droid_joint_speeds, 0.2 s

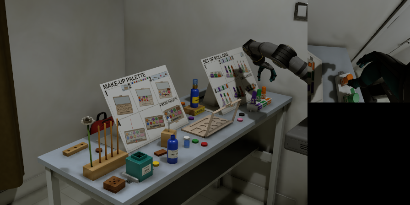R joints -33 54 -74 82 13 81 109, 462 -197 138, 12 -14 -98, -77 -64 -1, 49, tips 12 9 105, 18 70 105, 4 70 105. Torso joints 438. Base. Camera -396 1726 739, 61 -71 -34, -76 -65 0

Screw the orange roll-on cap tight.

[-1.12, -0.48, -0.77, 0.89, -0.43, -1.10, -0.16, 0.39, 0.000, 0.000, 0.000, 0.000, 0.000, 0.000, 0.000, 0.000, 0.000, 0.000, 0.000, 0.000, 0.00]
